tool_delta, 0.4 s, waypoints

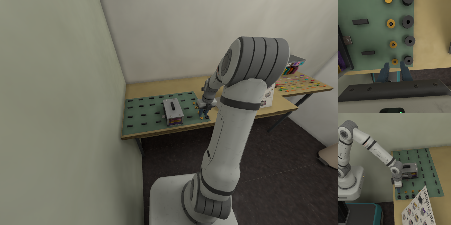R 230 556 526, -1 100 0, 98 1 19, 29. Camera 1456, 0 72 70, 100 0 0

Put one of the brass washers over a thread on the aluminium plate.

R500500525500500500500
